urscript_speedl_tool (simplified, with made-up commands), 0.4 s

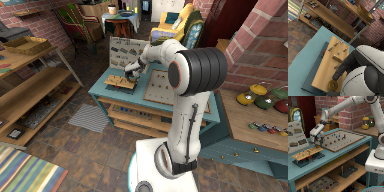R -94 548 594, 0 100 1, -93 0 37, 17, tips 20 40 176, 23 94 179, 10 63 99, -14 59 88, -31 57 79. Base. Head -6 51. Camera 645, 0 78 62, 100 0 0

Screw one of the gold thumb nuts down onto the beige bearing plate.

speedl(in_tool([0.000, 0.000, 0.000, 0.00, 0.00, 0.00]), a=5)
rq_move(251)
set_thumb([-0.038, 0.027, 0.000])
set_index([0.038, -0.029, -0.002])
set_middle([0.000, 0.000, 0.000])
set_ring([0.000, 0.000, 0.000])
set_little([0.000, 0.000, 0.000])
set_base([0.000, 0.000, 0.000])
set_head([0.00, 0.00])
